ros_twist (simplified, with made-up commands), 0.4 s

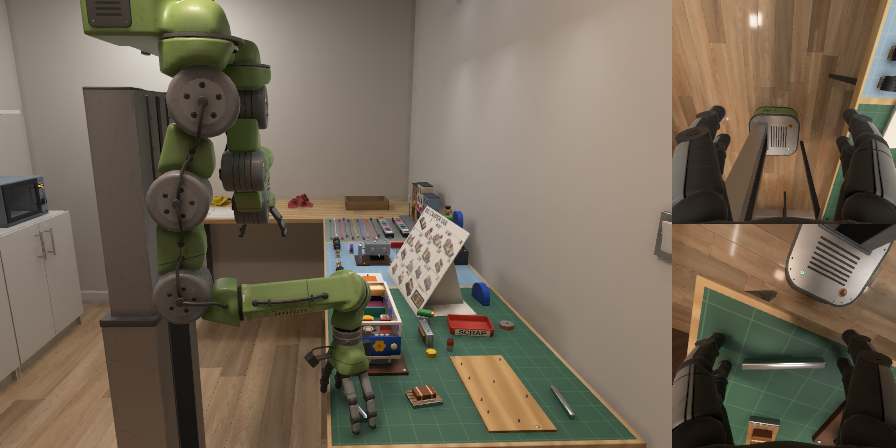R 323 -156 817, 0 0 -100, -42 91 0, 126, tips 19 -74 146, 18 74 147, -18 73 146, -18 -74 146. L 68 549 1005, 0 -1 -100, 100 1 0, 126, tips 18 74 147, 18 -74 147, -18 -74 147, -18 74 147. Base. Camera 273 -978 1407, 3 97 -24, 100 -3 0

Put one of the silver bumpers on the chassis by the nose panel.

right_twist: {linear: {x: 0.000, y: 0.000, z: 0.000}, angular: {x: 0.00, y: 0.00, z: 0.00}}
right_gripper: {position: 0.107}
right_thumb: {thumb_x: 0.001, thumb_y: 0.034, thumb_z: 0.000}
right_index: {index_x: 0.000, index_y: -0.030, index_z: 0.002}
right_middle: {middle_x: 0.000, middle_y: -0.034, middle_z: 0.000}
right_ring: {ring_x: 0.000, ring_y: 0.032, ring_z: 0.002}
left_twist: {linear: {x: 0.000, y: 0.000, z: 0.000}, angular: {x: 0.00, y: 0.00, z: 0.00}}
left_gripper: {position: 0.126}
left_thumb: {thumb_x: 0.000, thumb_y: 0.000, thumb_z: 0.000}
left_index: {index_x: 0.000, index_y: 0.000, index_z: 0.000}
left_middle: {middle_x: 0.000, middle_y: 0.000, middle_z: 0.000}
left_ring: {ring_x: 0.000, ring_y: 0.000, ring_z: 0.000}
cmd_vel: {linear: {x: 0.000, y: 0.000}, angular: {z: 0.000}}
